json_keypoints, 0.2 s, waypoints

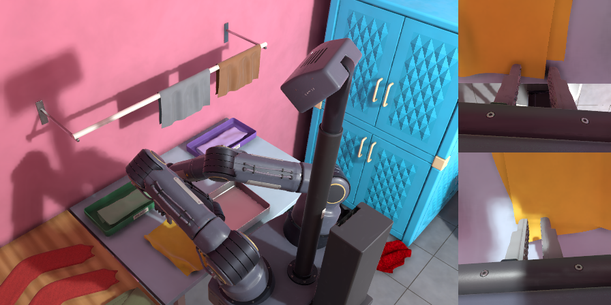R 520 67 44, 0 0 -100, 0 100 0, 14. L 300 59 16, 0 0 -100, -5 -100 0, 33. Base. Camera -445 721 1351, 54 -53 -65, -69 -72 2
{"right": {"points": [520.7, 66.7, 164.3, 520.2, 49.6, 44.3, 520.3, 83.7, 44.3]}, "left": {"points": [300.7, 58.4, 136.4, 299.0, 32.2, 16.4, 301.9, 85.0, 16.5]}, "base": [0.0, 0.0, 0.000]}

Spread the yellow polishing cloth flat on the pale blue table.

{"right": {"points": [520.6, 66.6, 164.3, 520.2, 49.5, 44.3, 520.2, 83.6, 44.3]}, "left": {"points": [299.7, 57.2, 134.2, 298.3, 31.2, 14.1, 301.2, 84.0, 14.3]}}
